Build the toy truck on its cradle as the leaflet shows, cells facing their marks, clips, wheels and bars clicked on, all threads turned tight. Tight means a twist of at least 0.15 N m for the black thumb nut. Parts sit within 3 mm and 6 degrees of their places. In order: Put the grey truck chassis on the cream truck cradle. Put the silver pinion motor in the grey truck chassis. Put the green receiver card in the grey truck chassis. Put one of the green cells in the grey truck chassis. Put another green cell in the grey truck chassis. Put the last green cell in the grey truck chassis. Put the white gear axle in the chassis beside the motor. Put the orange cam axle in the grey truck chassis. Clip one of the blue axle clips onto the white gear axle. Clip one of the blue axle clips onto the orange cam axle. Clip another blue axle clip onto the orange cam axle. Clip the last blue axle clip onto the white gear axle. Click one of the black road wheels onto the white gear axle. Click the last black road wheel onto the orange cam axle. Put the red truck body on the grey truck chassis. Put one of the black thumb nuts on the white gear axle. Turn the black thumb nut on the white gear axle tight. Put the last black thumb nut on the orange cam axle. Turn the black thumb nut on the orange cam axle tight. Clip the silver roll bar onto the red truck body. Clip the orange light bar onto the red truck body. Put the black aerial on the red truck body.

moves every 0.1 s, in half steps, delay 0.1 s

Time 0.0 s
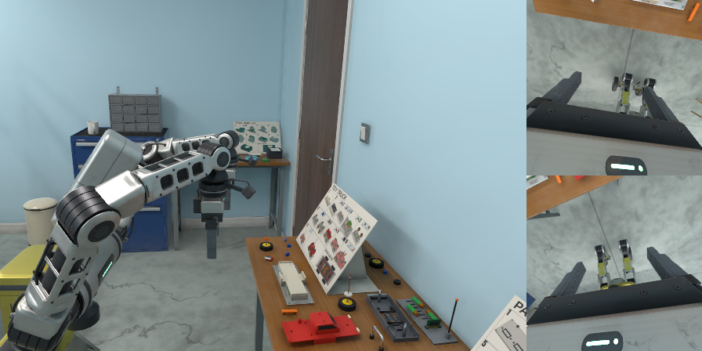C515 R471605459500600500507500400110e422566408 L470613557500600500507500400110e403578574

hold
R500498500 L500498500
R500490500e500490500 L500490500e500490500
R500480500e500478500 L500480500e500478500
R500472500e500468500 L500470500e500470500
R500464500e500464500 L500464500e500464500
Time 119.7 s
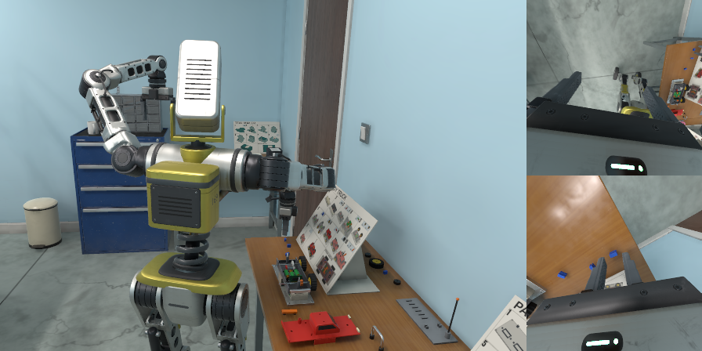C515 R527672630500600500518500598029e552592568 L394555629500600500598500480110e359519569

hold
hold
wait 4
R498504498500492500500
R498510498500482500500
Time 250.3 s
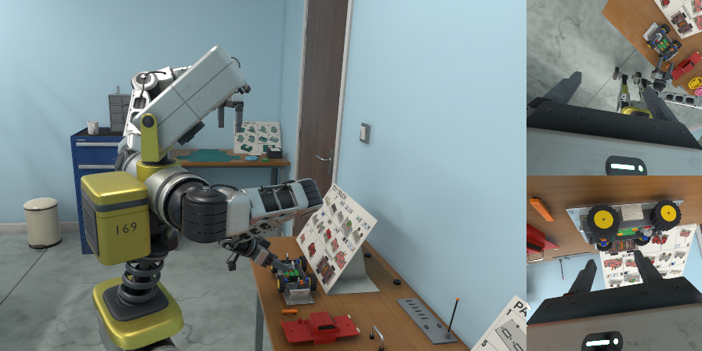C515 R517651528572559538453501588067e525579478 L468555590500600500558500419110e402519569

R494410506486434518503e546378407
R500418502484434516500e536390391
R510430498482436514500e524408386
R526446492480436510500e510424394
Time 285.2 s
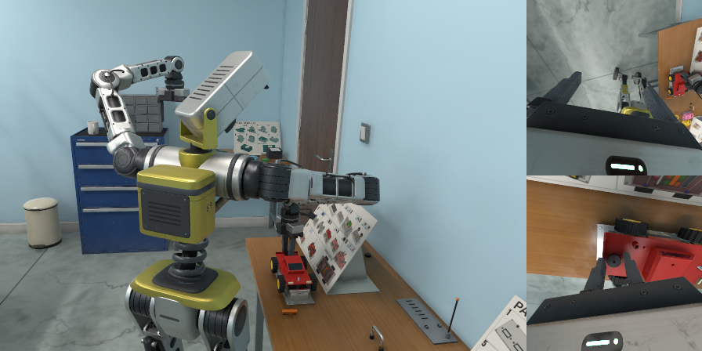C515 R525662564500600501559500419032e575584517 L413555620500600500594500466110e369519565

R500500500500384500500
R500500500500384500500
R500500500500384500500e499482509
R500500500500384500500
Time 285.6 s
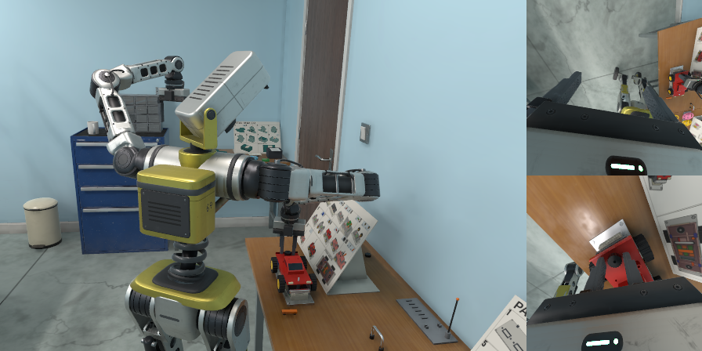C515 R525663565500600501600500495032e575582518 L413555620500600500594500466110e369519565

R500500500500400500483
R501500498500484500500
R500500500500572500500
R500500500500608500500
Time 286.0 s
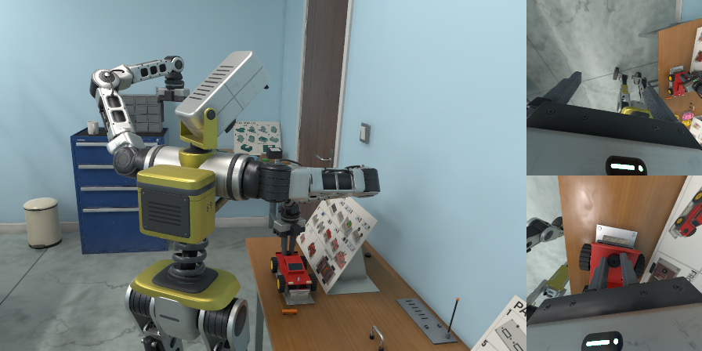C515 R525663564499600500587500549022e575579519 L413555620500600500594500466110e369519565

R500500500500616500500e500510497
R500500500500616500500
R500500500500616500504
R500500500500616500500
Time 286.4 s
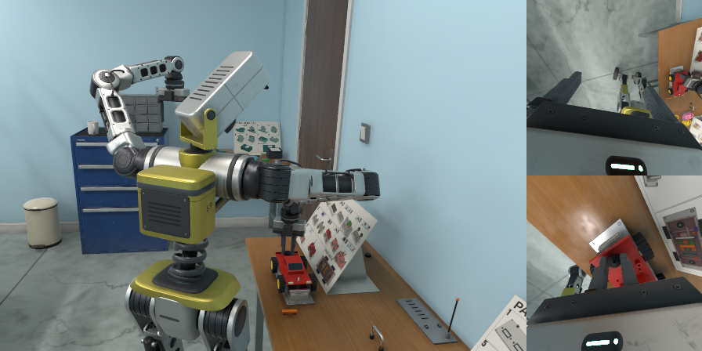C515 R525663564500600501594500466022e575582518 L413555620500600500594500466110e369519565

R500500500500616500500
R500500500499616502500e501508496
R500500500499616502500
R500500500500618500500
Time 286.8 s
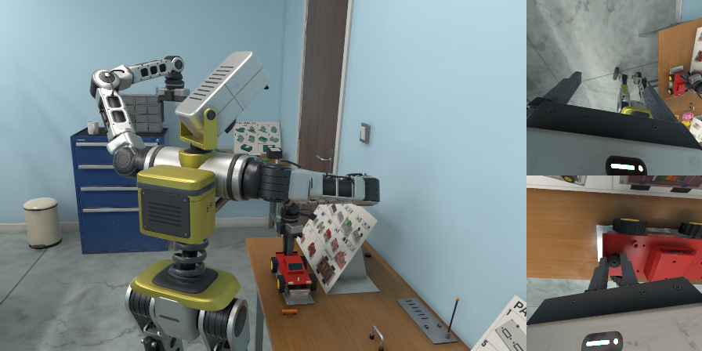C515 R525663564500600501543500410022e575585517 L413555620500600500594500466110e369519565

R500500500500618500500
R500500500500616500500
R500500500500616500500e501506496
R500500500500616500500
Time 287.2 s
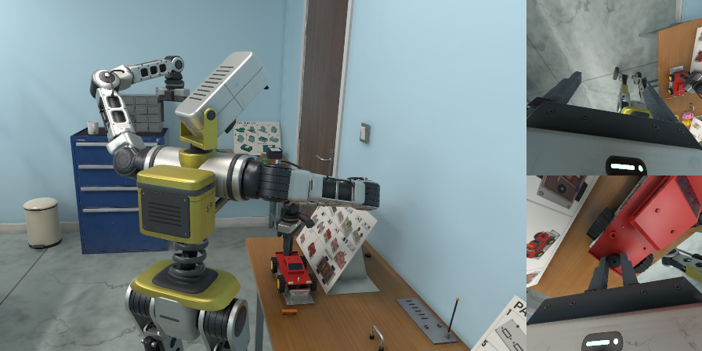C515 R525663564500600500447500415022e575588515 L413555620500600500594500466110e369519565

R500500500500616500500
R498500499500616500500
R498500499500616500500
R500500500500616500500
